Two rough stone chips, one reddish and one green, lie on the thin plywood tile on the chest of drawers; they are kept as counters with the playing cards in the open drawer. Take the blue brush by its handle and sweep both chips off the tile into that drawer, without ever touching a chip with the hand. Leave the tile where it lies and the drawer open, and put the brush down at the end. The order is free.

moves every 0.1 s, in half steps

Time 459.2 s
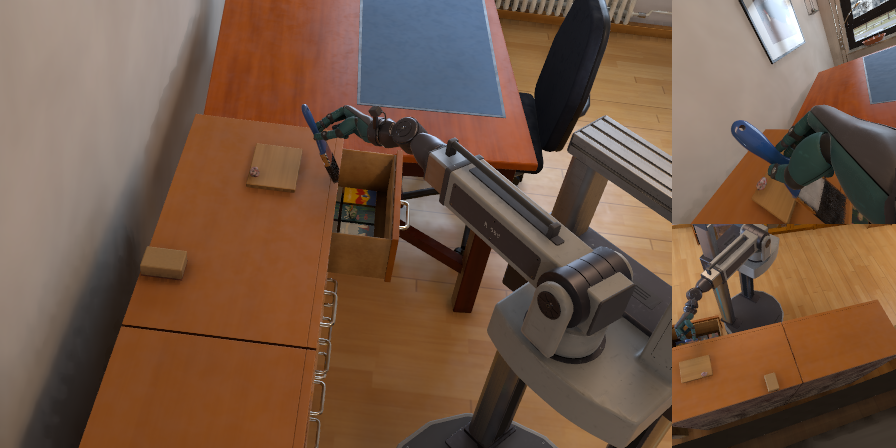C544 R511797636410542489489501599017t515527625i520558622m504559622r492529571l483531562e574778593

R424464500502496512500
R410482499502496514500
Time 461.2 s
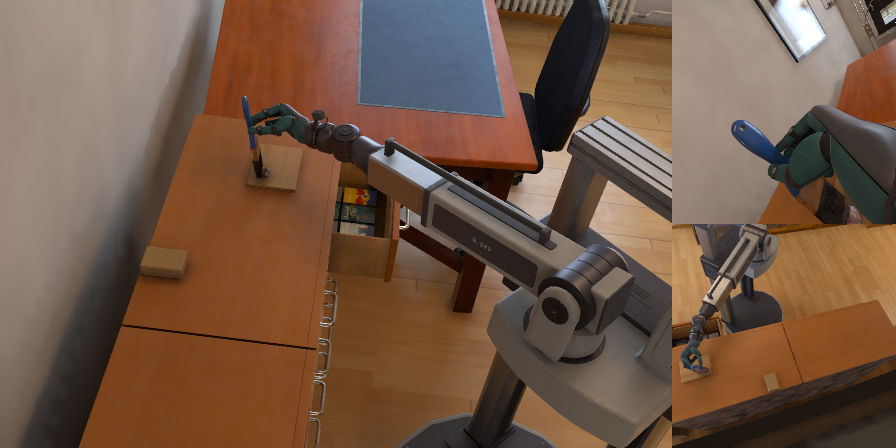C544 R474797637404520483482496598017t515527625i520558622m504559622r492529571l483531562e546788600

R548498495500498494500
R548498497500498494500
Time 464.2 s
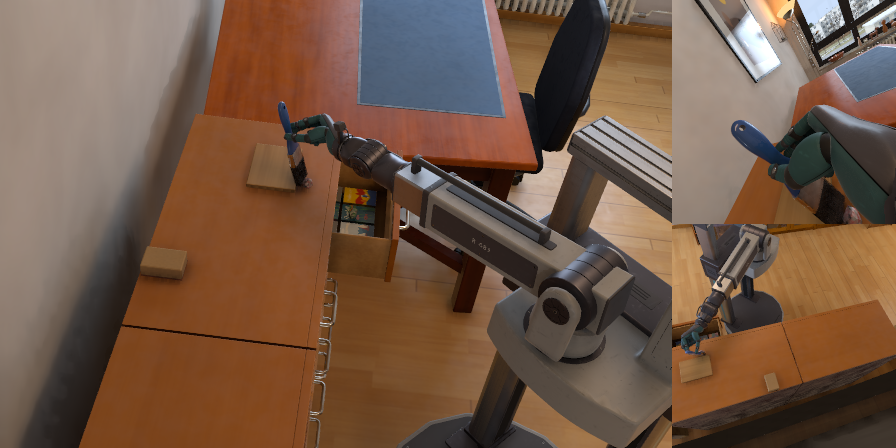C544 R496800637406531516516498599017t515527625i520558622m504559622r492529571l483531562e557786583

hold
hold
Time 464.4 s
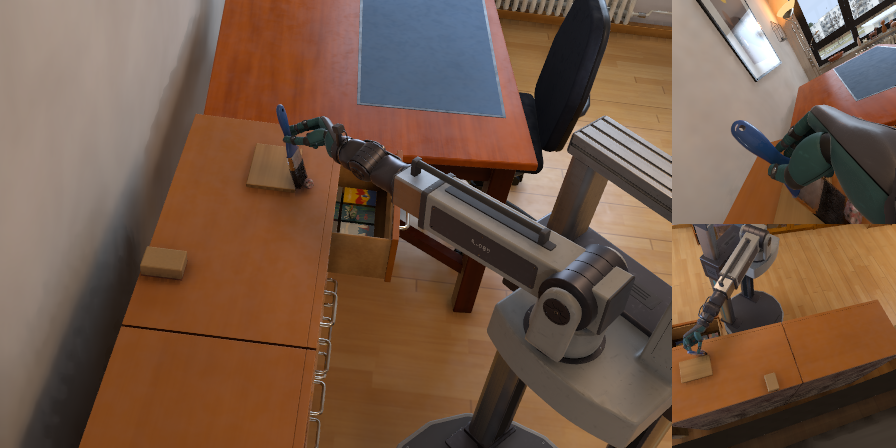C544 R495800635406532516516499599017t515527625i520558622m504559622r492529571l483531562e557786582

hold
R510500496498496498500
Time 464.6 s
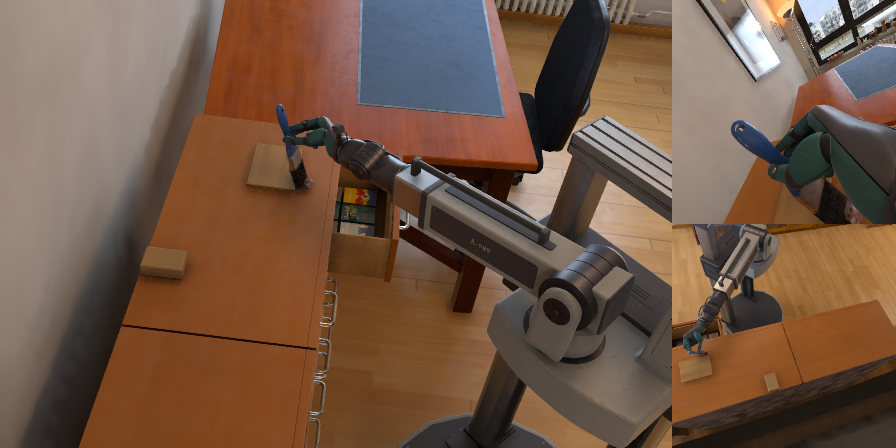C544 R495800635406531516516499599017t515527625i520558622m504559622r492529571l483531562e557786582

R522500493498494494500
R532500491498492492500
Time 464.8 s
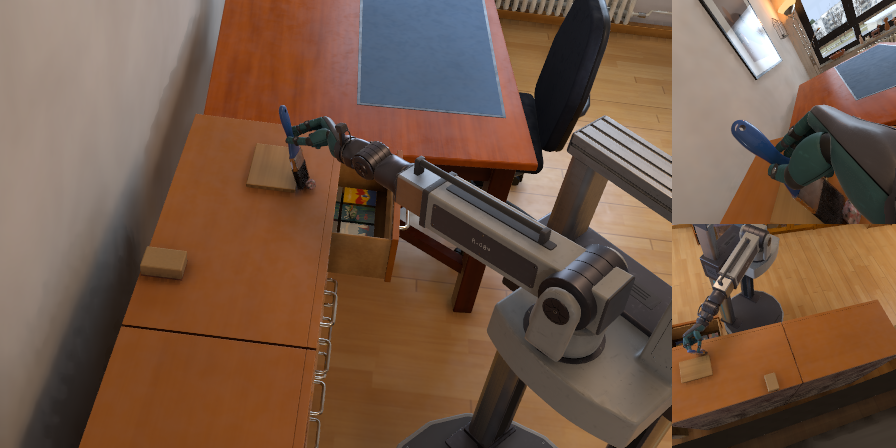C544 R498801635407533513514499599017t515527625i520558622m504559622r492529571l483531562e559785583

R536500489498490492500
R540498487498490494500
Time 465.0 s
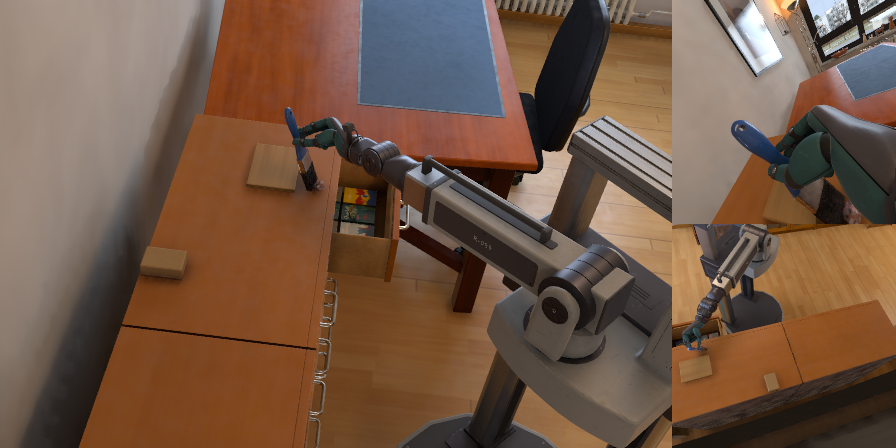C544 R501801634407536511511500599017t515527625i520558622m504559622r492529571l483531562e564784583

R544498487498490494500
R538500489500490496500
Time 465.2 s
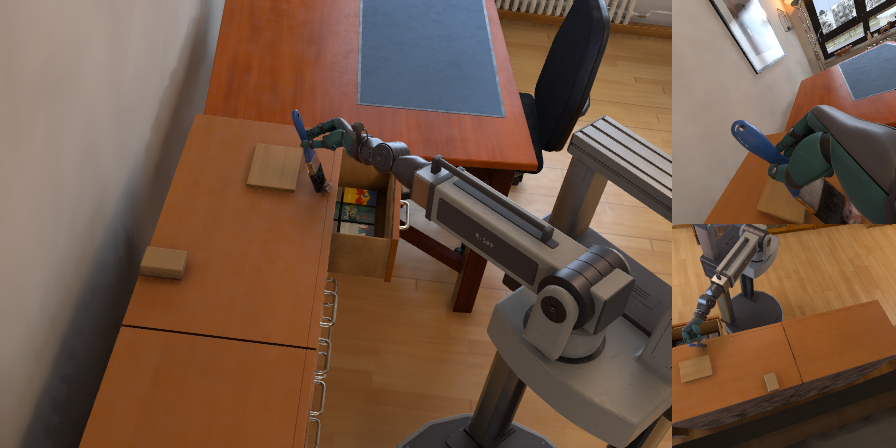C544 R507801633408538506507500600017t515527625i520558622m504559622r492529571l483531562e569783583

R530500489500490498500
R526498489500490498500
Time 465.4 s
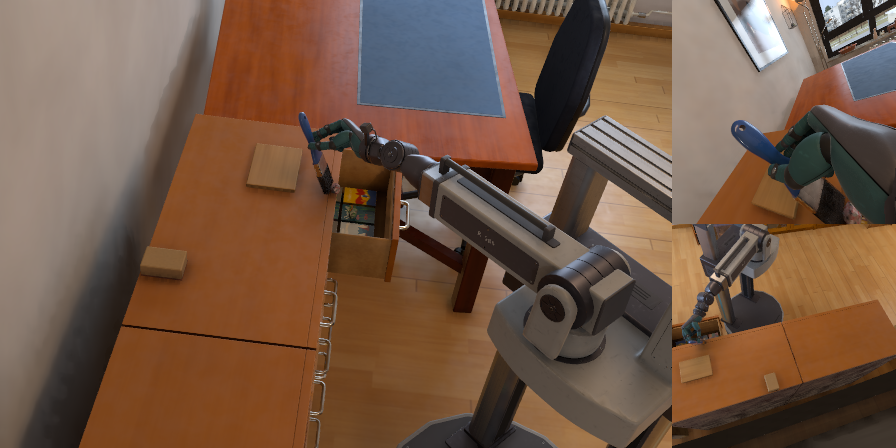C544 R510801632408539503503500600017t515527625i520558622m504559622r492529571l483531562e573783583

R524496491500490498500
R514498494500492498500
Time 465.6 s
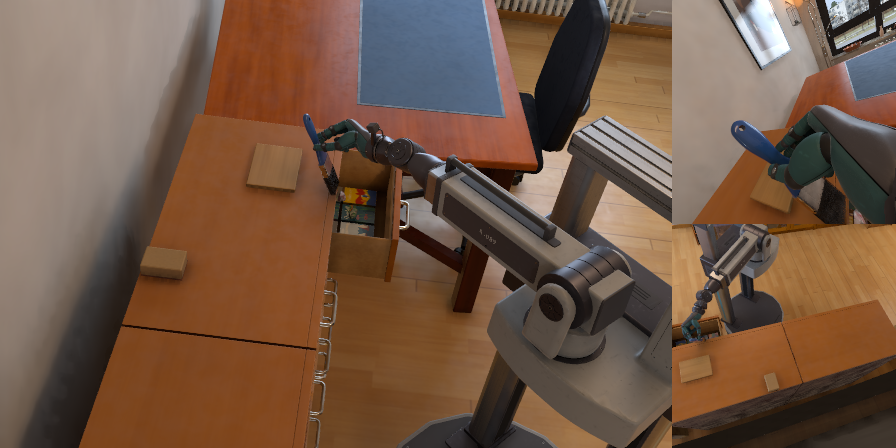C544 R513801631408539500500500600017t515527625i520558622m504559622r492529571l483531562e576783583

hold
R500498498
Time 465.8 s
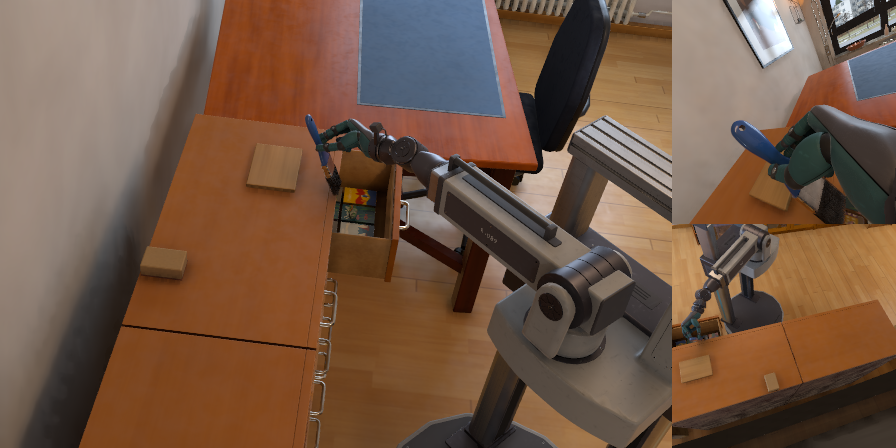C544 R514801631408540498498500600017t515527625i520558622m504559622r492529571l483531562e577783584

hold
R496496496500500498500
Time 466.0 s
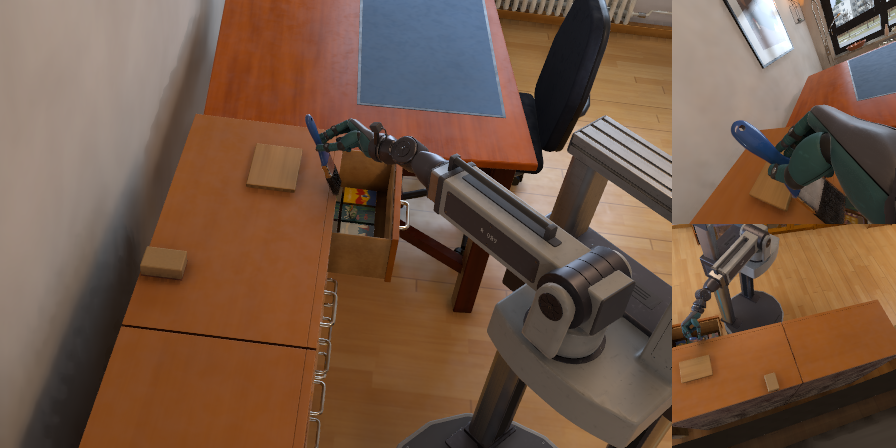C544 R514801631408540498498500600017t515527625i520558622m504559622r492529571l483531562e577782584

R484484492500500492500
R470470485498500484500
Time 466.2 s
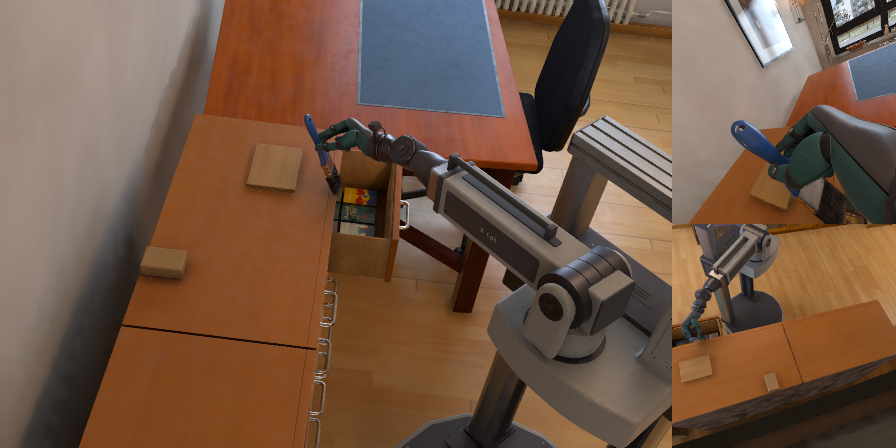C544 R512800630409542498498500600017t515527625i520558622m504559622r492529571l483531562e575781583

R455464479499502476500
R441464474499502468500
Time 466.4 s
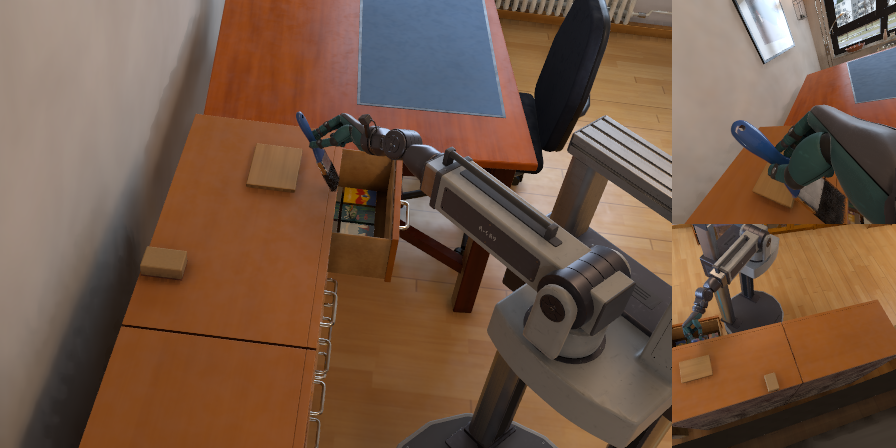C544 R508797628413549498499501600017t515527625i520558622m504559622r492529571l483531562e570775582

R435480472499504464500
R437500470499504462500
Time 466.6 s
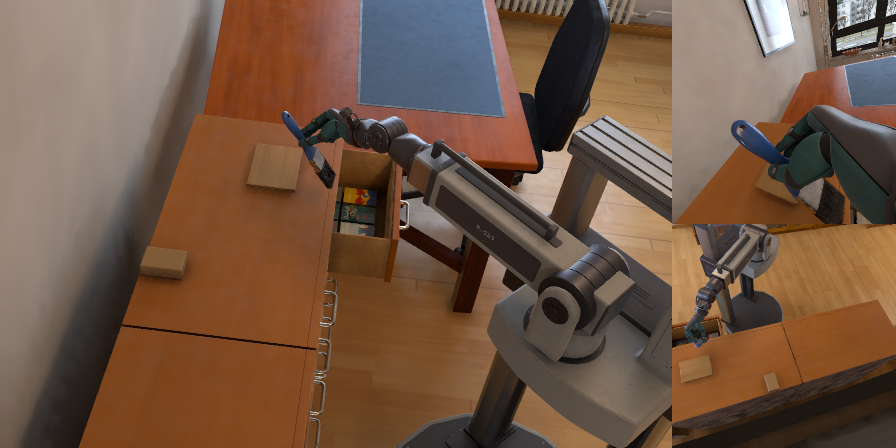C544 R502795625420561499500501600017t515527625i520558622m504559622r492529571l483531562e561768580

R439516470499502462500
R441524472497502462500
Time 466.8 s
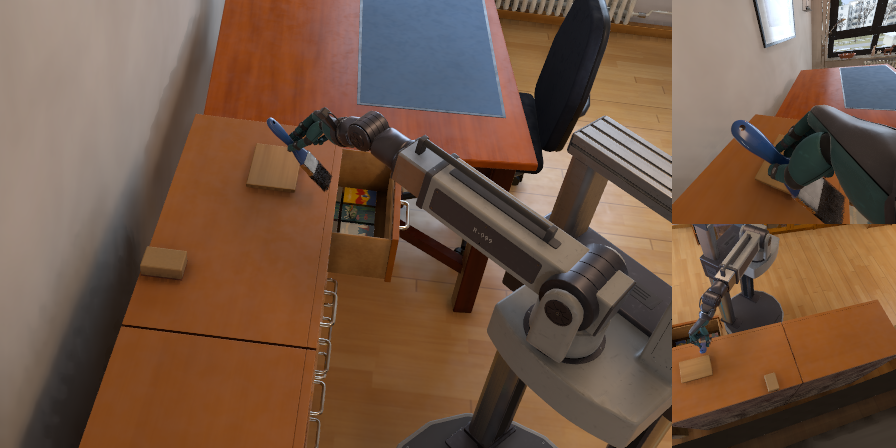C544 R497796623427569500501501600017t515527625i520558622m504559622r492529571l483531562e552765578

R441530470497502462500
R443532470499502462500
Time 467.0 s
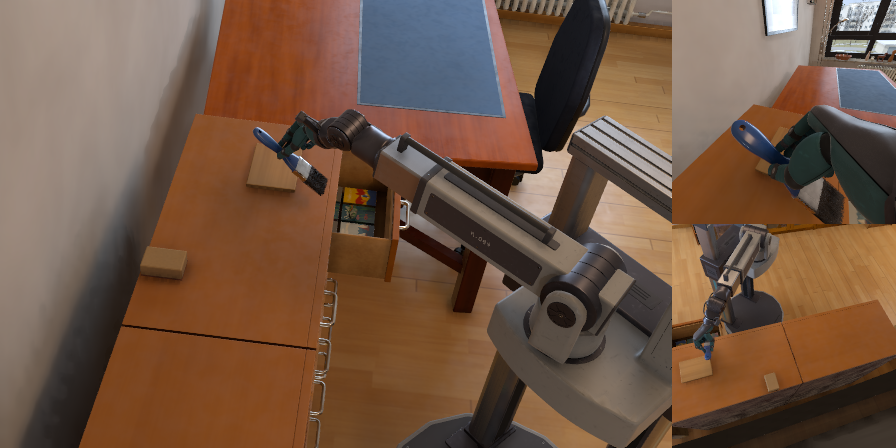C544 R490800619440580500502502600017t515527625i520558622m504559622r492529571l483531562e542764576

R445534470499502462500
R447536471497502462500
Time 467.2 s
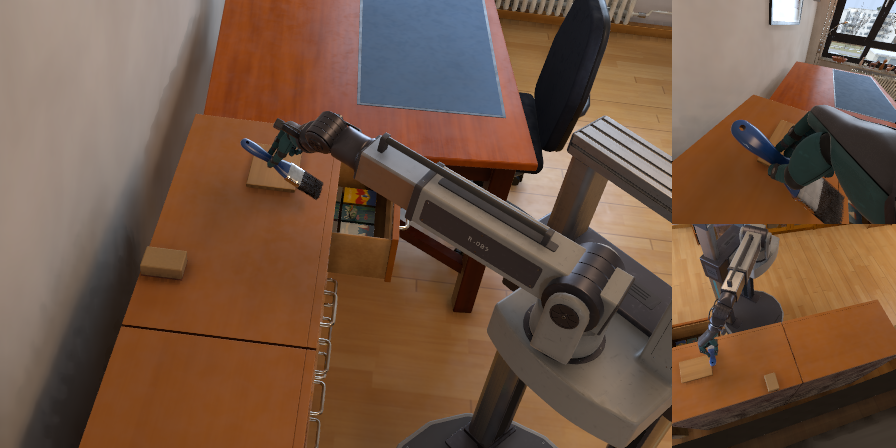C544 R484804616452588501504501600017t515527625i520558622m504559622r492529571l483531562e532764574

R451538471497502464500
R453540469497502464500
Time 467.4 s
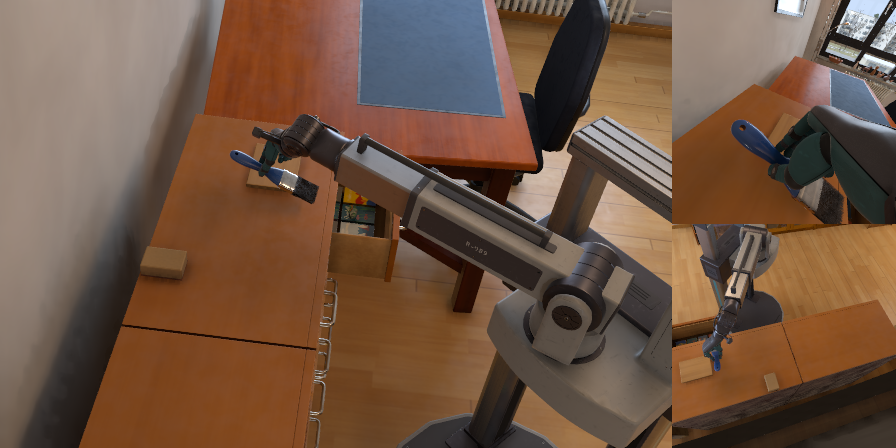C544 R480809613465594500505501600017t515527625i520558622m504559622r492529571l483531562e521765572

R457542469499502462500
R461546471499502462500
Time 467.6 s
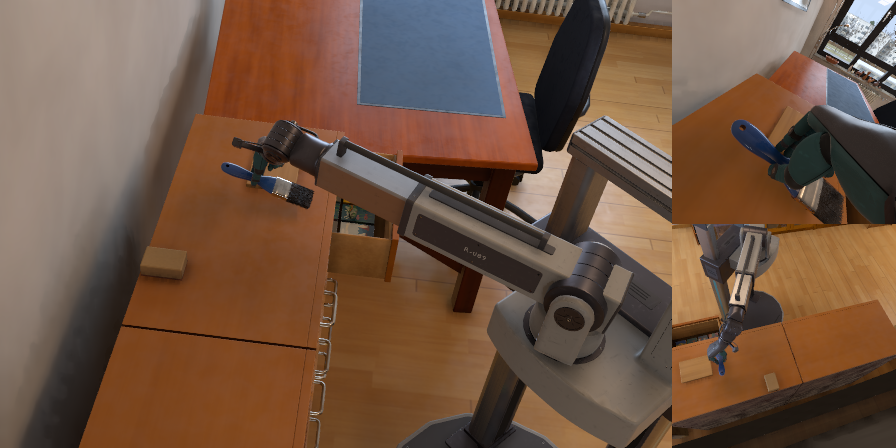C544 R477812611474597500506501600017t515527625i520558622m504559622r492529571l483531562e511767570

R465554473497502464500
R471560475497502470500
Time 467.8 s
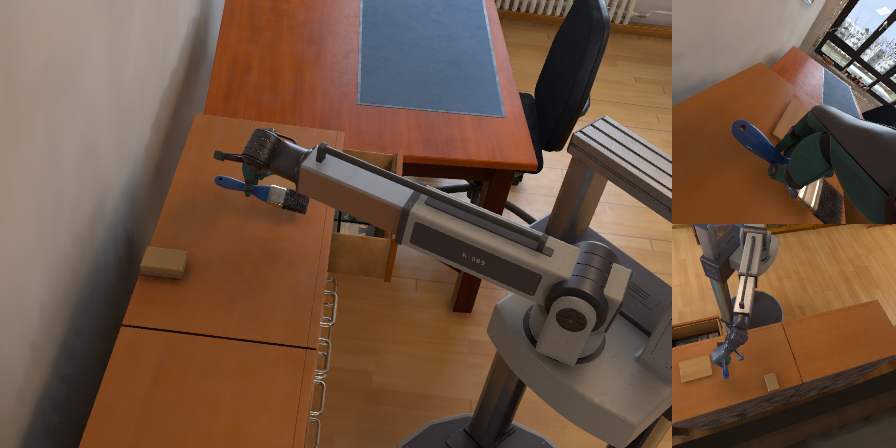C544 R473820607491600500507501600017t515527625i520558622m504559622r492529571l483531562e502770569

R482554484499502482500
R492544492500500492500
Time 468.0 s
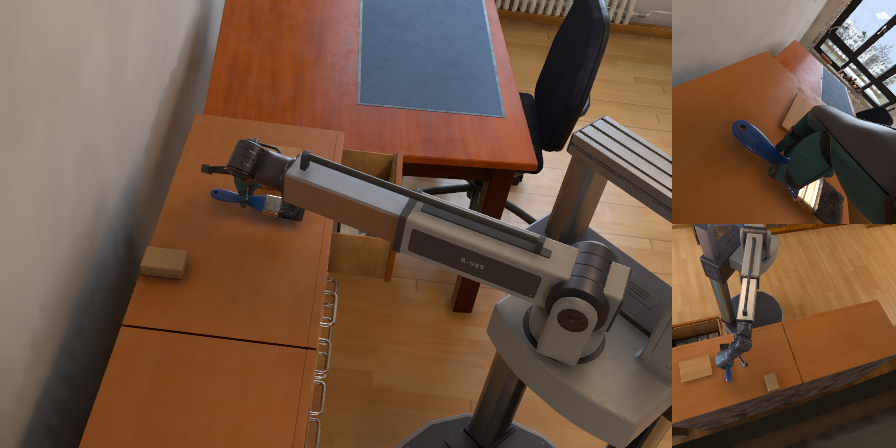C544 R471826605499600500508500600017t515527625i520558622m504559622r492529571l483531562e496775567

R498536498
R500530498
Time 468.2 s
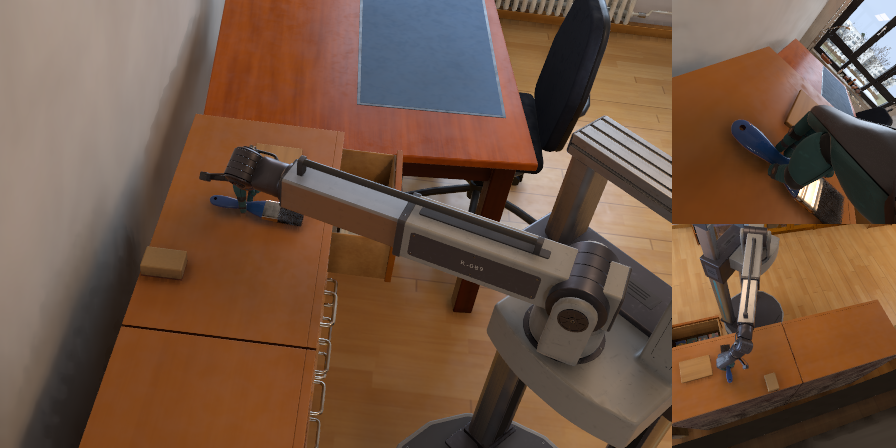C544 R471830605500600500507500600017t515527625i520558622m504559622r492529571l483531562e495779567

R500516496
hold
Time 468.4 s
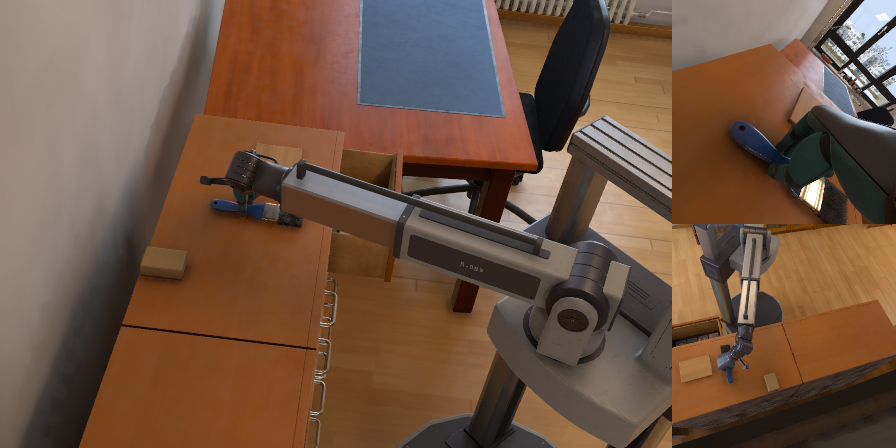C544 R471832605500600500507500600017t515527625i520558622m504559622r492529571l483531562e496781567

hold
hold
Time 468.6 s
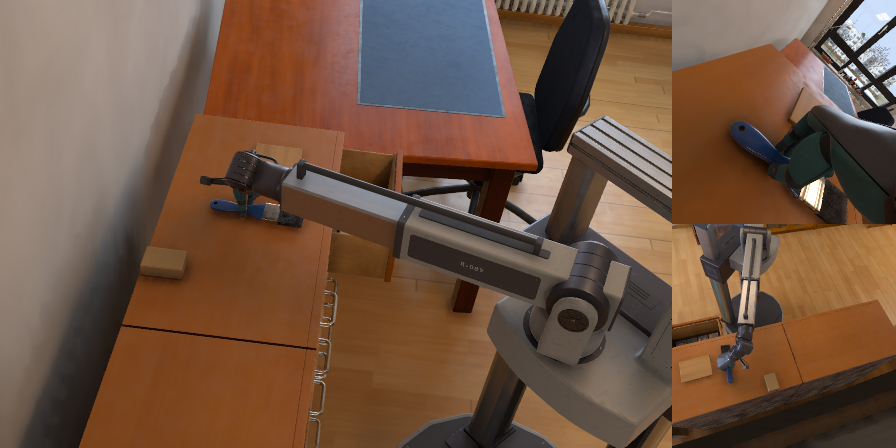C544 R471832605500600500507500600017t515527625i520558622m504559622r492529571l483531562e496781567

Rt497486498i499507501m500508499
Rt495475498i499510501
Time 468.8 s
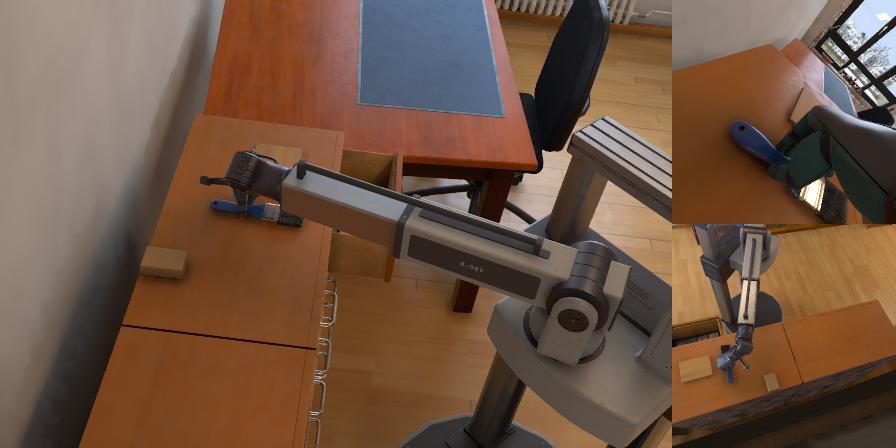C544 R471832605500600500507500600019t514525624i520558622m504560622r492529571l483531562e496781567

Rt496474499i498512502m501508499
R500500498t498483498i499514501m501512501
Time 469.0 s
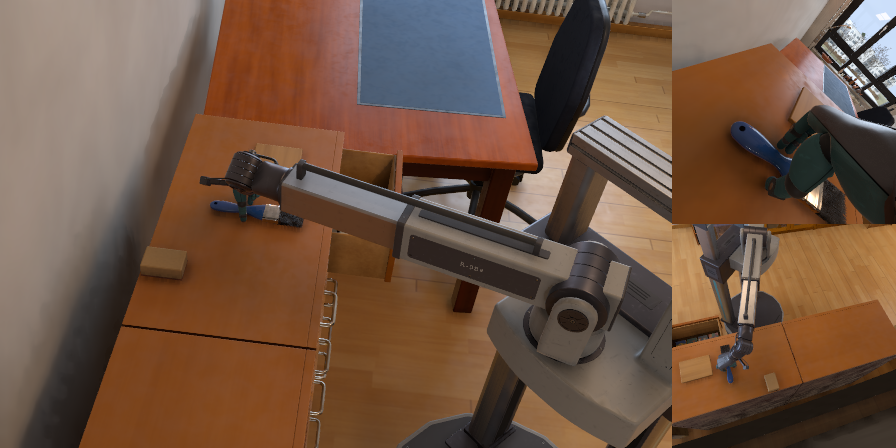C544 R471832605500600500507500600046t511506623i519567623m504566621r492529571l483531562e496781567

Rt499496498i501517500m500514502
Rt500503499i502514500m500515502
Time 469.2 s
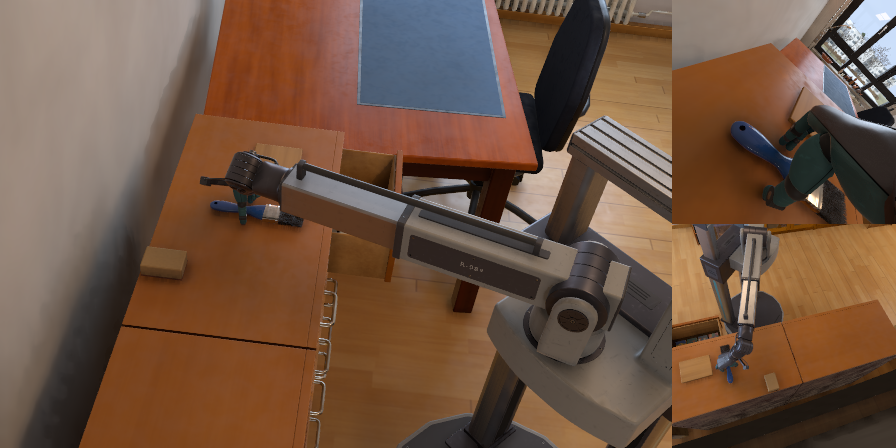C544 R471833605500600500507500600060t510501622i519576624m504575622r492529571l483531562e496781567

Ri502512499m500515500
Rt500503500i501508499m500511500
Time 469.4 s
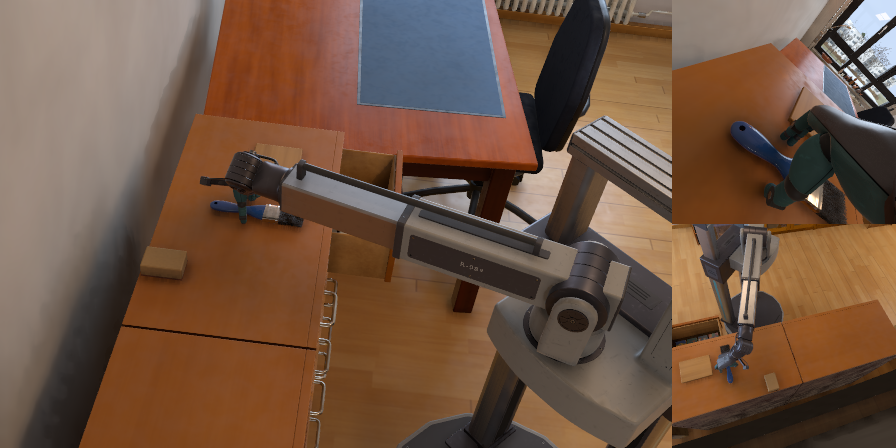C544 R471833605500600500507500600065t510504622i520585623m504584623r492529571l483531562e496781567

hold
hold
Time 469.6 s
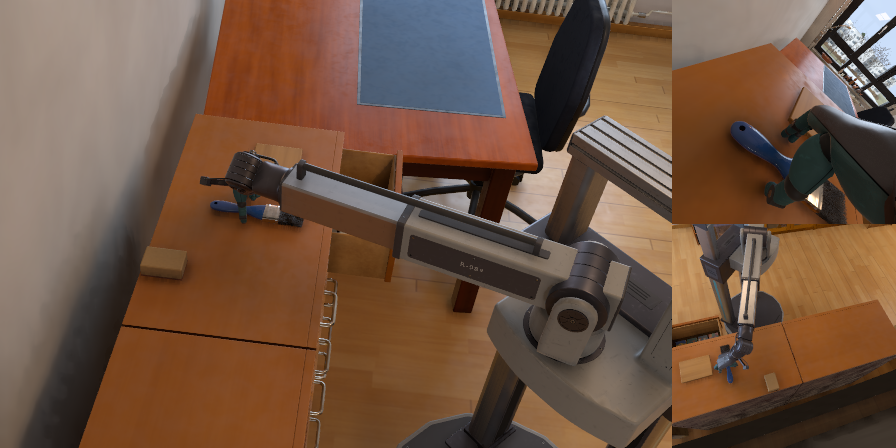C544 R471833605500600500507500600069t510505622i521589623m504590623r492529571l483531562e496781567

hold
R498482498
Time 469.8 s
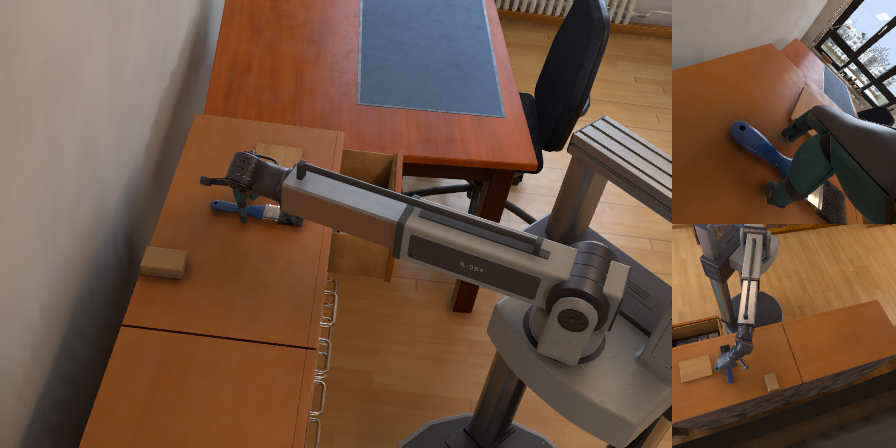C544 R471833605500600500507500600070t510506622i521589623m504590623r492529571l483531562e496781567

R498462498
R500438498
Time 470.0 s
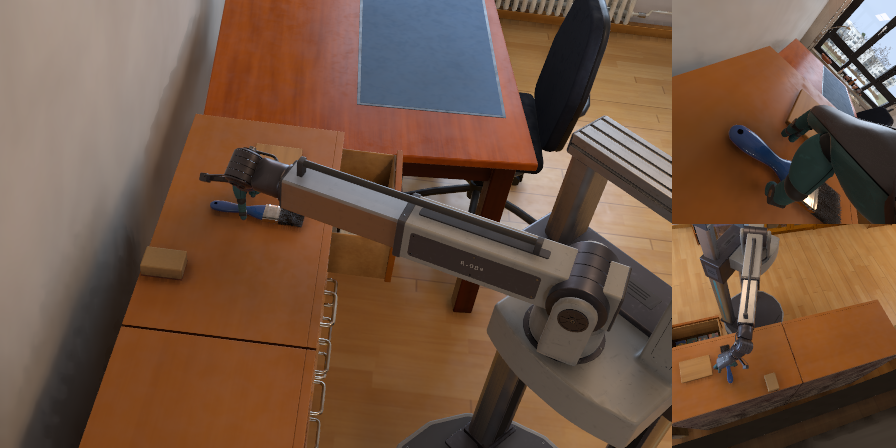C544 R470829605500600500507500600070t510506622i521589623m504590623r492529571l483531562e496778567

R500420498
R500414498
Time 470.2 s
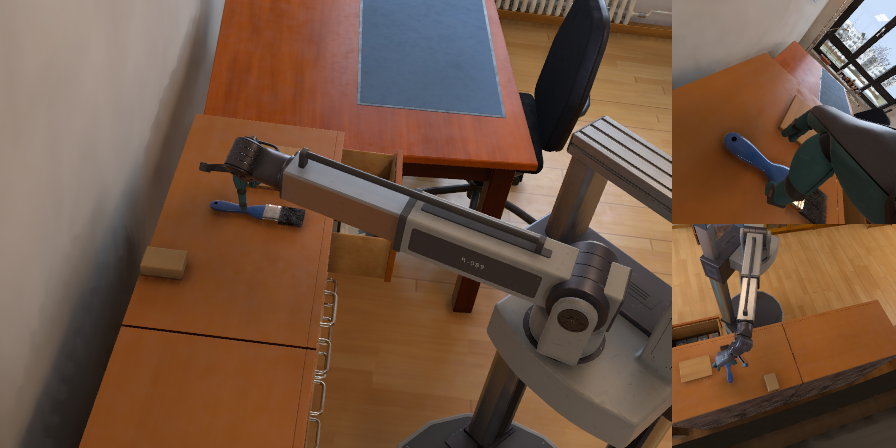C544 R471821605500600500507500600070t510506622i521589623m504590623r492529571l483531562e496771567

R500414496
R500430496
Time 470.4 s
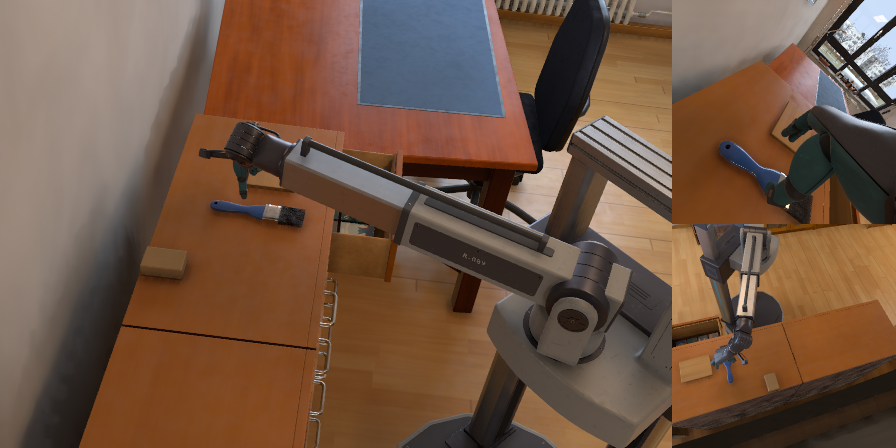C544 R471811605500600500507500600070t510506622i521589623m504590623r492529571l483531562e496763567

R498452498
R498476498
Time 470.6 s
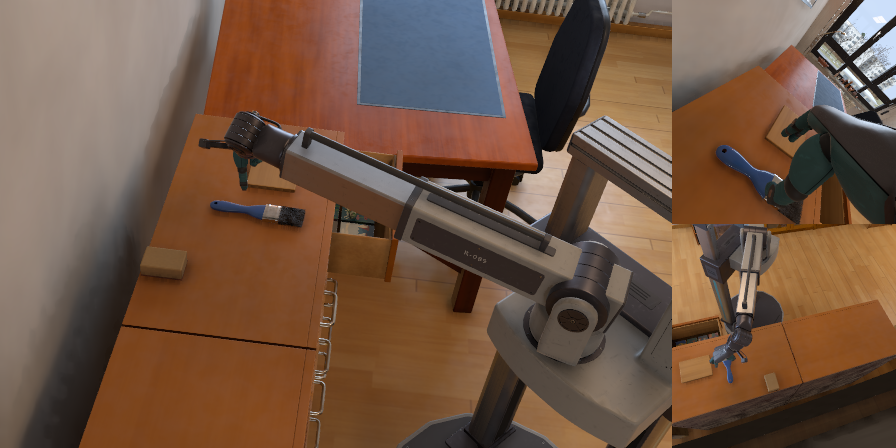C544 R471806605500600500507500600070t510506622i521589623m504590623r492529571l483531562e496758567

hold
hold
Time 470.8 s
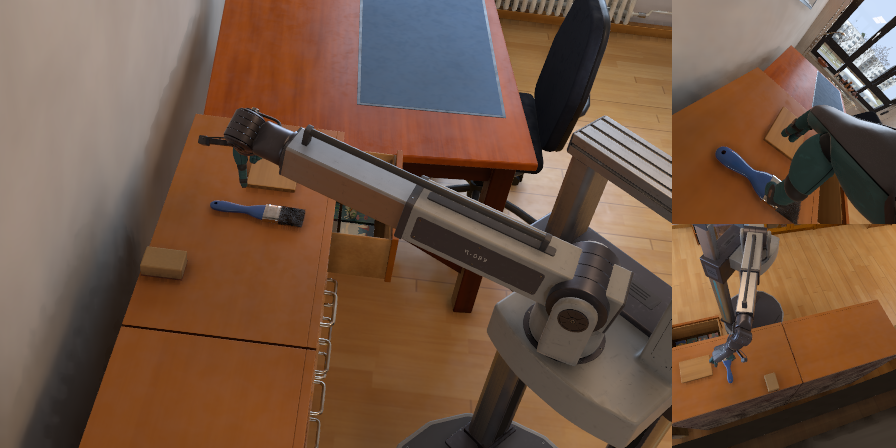C544 R471805605500600500507500600070t510506622i521589623m504590623r492529571l483531562e495757567

hold
hold
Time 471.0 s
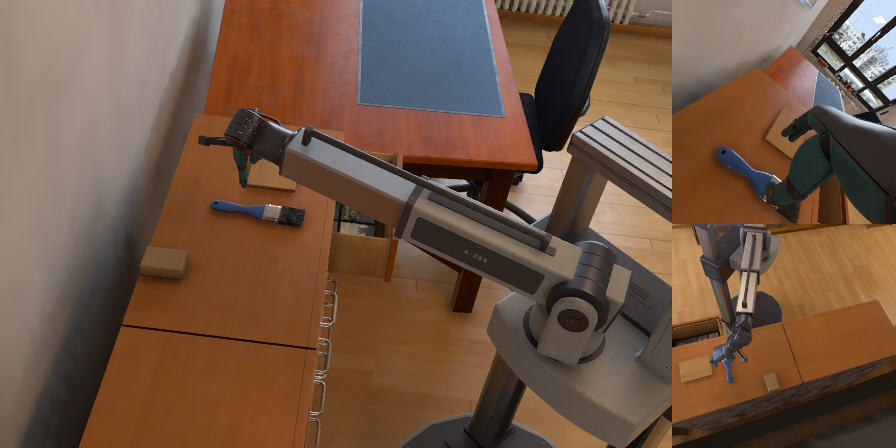C544 R471805605500600500507500600070t510506622i521589623m504590623r492529571l483531562e495757567

hold
hold
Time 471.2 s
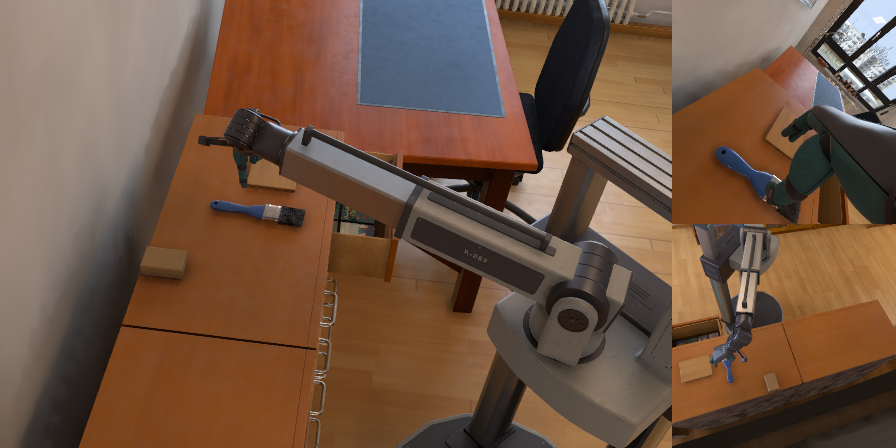C544 R471805605500600500507500600070t510506622i521589623m504590623r492529571l483531562e495757567

hold
hold
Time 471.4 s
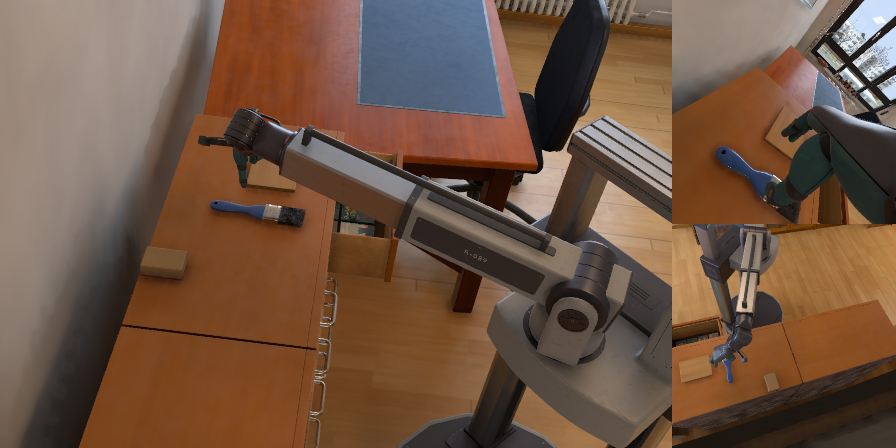C544 R471805605500600500507500600070t510506622i521589623m504590623r492529571l483531562e495757567

hold
hold
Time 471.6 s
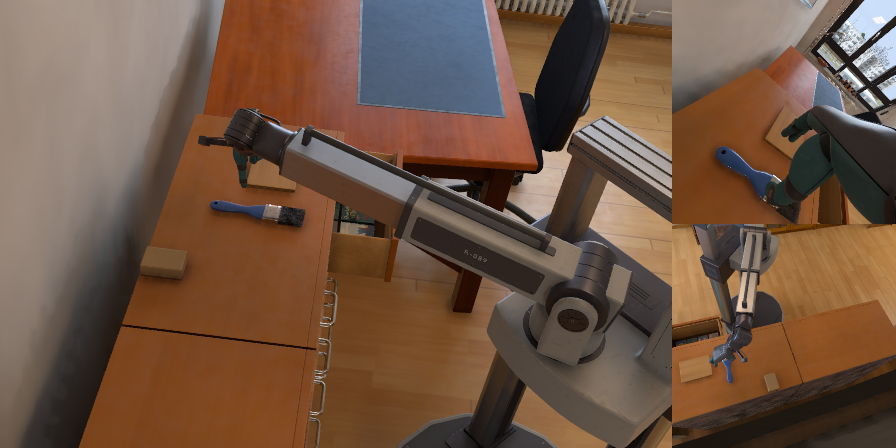C544 R471805605500600500507500600070t510506622i521589623m504590623r492529571l483531562e495757567

hold
hold
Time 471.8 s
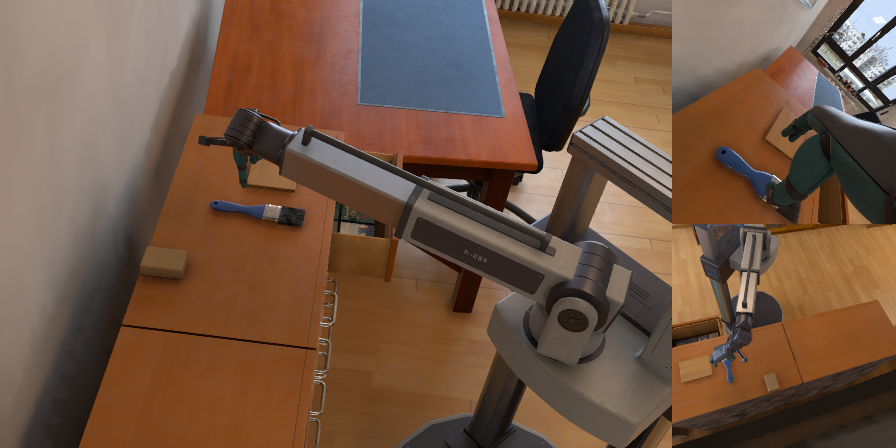C544 R471805605500600500507500600070t510506622i521589623m504590623r492529571l483531562e495757567

hold
hold
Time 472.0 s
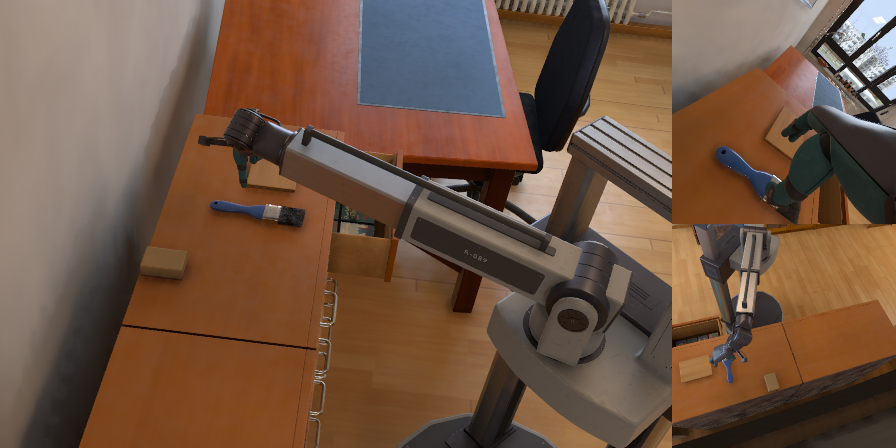C544 R471805605500600500507500600070t510506622i521589623m504590623r492529571l483531562e495757567

done
